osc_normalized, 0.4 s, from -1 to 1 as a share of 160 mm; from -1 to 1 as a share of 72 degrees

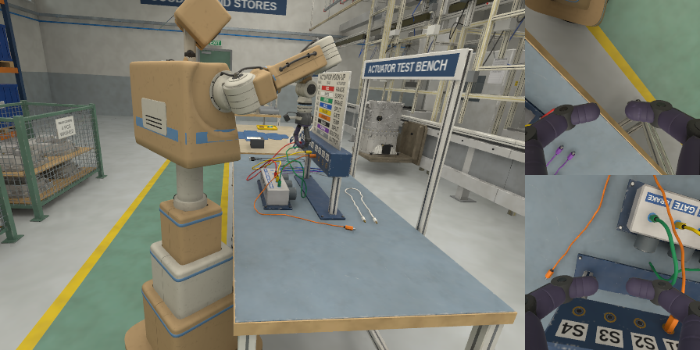R 414 -177 287, 0 0 -100, 41 91 0, 24, tips 0 -21 130, 0 20 131. L 303 362 239, 0 -1 -100, -29 96 -1, 22, tips 0 19 130, 0 -19 131. Base. Camera -492 -931 550, 65 70 -32, 74 -67 5

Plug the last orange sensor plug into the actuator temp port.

[-0.071, -0.097, -0.043, -0.004, -0.007, -0.014, 0.61, 0.000, 0.000, 0.000, 0.000, 0.007, 0.000, 0.000, 0.001, 0.000, 0.000, 0.000, 0.000, 0.65, 0.000, 0.000, 0.000, 0.000, 0.000, 0.000, 0.001, 0.002, 0.000]
